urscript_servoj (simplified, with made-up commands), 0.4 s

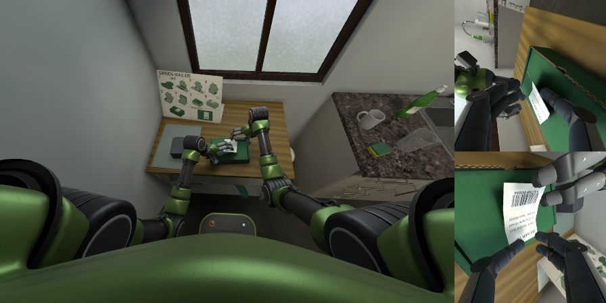R joints -12 19 86 2 -105 -73, 579 -20 117, 5 67 -74, 6 74 67, 17, tips 0 -18 145, 12 16 146, -12 16 146. L joints -9 -4 108 18 -91 -55, 499 14 120, 35 -81 -47, -19 43 -88, 32, tips 0 25 145, 12 -24 146, -12 -24 146. Torso joints 677. Base. Camera 98 3 864, 47 2 -88, 4 -100 0
right: servoj([-0.2099, 0.3361, 1.5018, 0.0339, -1.8261, -1.2694])
right: rq_move(221)
right: set_thumb([0.000, -0.018, 0.145])
right: set_index([0.012, 0.016, 0.146])
right: set_middle([-0.012, 0.016, 0.146])
left: servoj([-0.1624, -0.0629, 1.8776, 0.3160, -1.5946, -0.9565])
left: rq_move(190)
left: set_thumb([0.000, 0.025, 0.145])
left: set_index([0.012, -0.024, 0.146])
left: set_middle([-0.012, -0.024, 0.146])
set_torso([0.677])
set_base([0.000, 0.000, 0.0000])

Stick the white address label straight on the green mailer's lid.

right: servoj([-0.1992, 0.3318, 1.5330, 0.0346, -1.8537, -1.2792])
right: rq_move(223)
right: set_thumb([0.000, -0.017, 0.145])
left: servoj([-0.1624, -0.0627, 1.8765, 0.3160, -1.5938, -0.9567])
left: rq_move(189)
left: set_index([0.012, -0.025, 0.146])
left: set_middle([-0.012, -0.025, 0.146])
set_base([0.000, 0.000, 0.0001])
